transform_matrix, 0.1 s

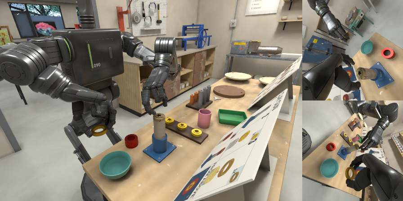R 404 -286 1003, 30 -6 -95, 21 98 0, 38, tips 15 20 124, 23 73 125, 7 72 125, -10 43 56, -22 42 51. L 463 -81 996, 31 -2 -95, 8 100 0, 58, tips 15 -10 124, 24 -83 125, 6 -83 125, -10 -40 66, -21 -39 60. Base. Camera 739 -473 1247, -56 71 -42, 80 60 -4
right matrix: -0.930 0.211 0.301 0.404 0.201 0.978 -0.065 -0.286 -0.308 0.000 -0.951 1.003; gripper: 0.038; thumb: 0.015 0.020 0.124; index: 0.023 0.073 0.125; middle: 0.007 0.072 0.125; ring: -0.010 0.043 0.056; little: -0.022 0.042 0.051
left matrix: -0.948 0.075 0.309 0.463 0.073 0.997 -0.021 -0.081 -0.310 0.003 -0.951 0.996; gripper: 0.058; thumb: 0.015 -0.010 0.124; index: 0.024 -0.083 0.125; middle: 0.006 -0.083 0.125; ring: -0.010 -0.040 0.066; little: -0.021 -0.039 0.060
base: 0.000 0.000 0.000

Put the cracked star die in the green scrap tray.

right matrix: -0.930 0.211 0.301 0.404 0.200 0.977 -0.066 -0.286 -0.308 -0.002 -0.951 1.003; gripper: 0.023; thumb: 0.016 0.030 0.122; index: 0.023 0.067 0.124; middle: 0.007 0.067 0.124; ring: -0.010 0.044 0.055; little: -0.021 0.042 0.051
left matrix: -0.948 0.075 0.310 0.464 0.072 0.997 -0.021 -0.081 -0.310 0.003 -0.951 0.986; middle: 0.006 -0.084 0.125; ring: -0.010 -0.041 0.067
